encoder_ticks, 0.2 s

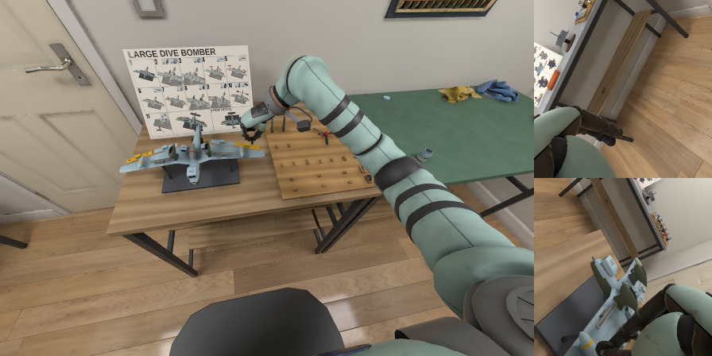R joints 64 35 -28 95 106 -96 -10, 540 -52 996, 26 5 -97, 0 100 6, 0, tips 13 32 104, 14 46 105, 5 37 53. L joints -67 67 50 138 80 -109 129, 147 556 903, -21 -1 -98, -15 -99 5, 81, tips 13 10 103, 18 -89 104, 3 -90 105. Torso joints 224. Base. Camera 148 -13 1339, 59 -13 -80, -18 -98 3
2778,2449,1724,3130,3255,952,1932,0,13,32,104,14,46,105,5,37,53,1289,2810,2618,3619,2962,810,3521,81,13,10,103,18,-89,104,3,-90,105,224,0,0,2048

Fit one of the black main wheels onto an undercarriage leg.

2840,2384,1692,3082,3216,965,1964,0,14,41,101,15,37,101,5,37,54,1290,2809,2617,3619,2961,811,3520,81,13,10,103,18,-89,104,3,-90,105,224,0,0,2048
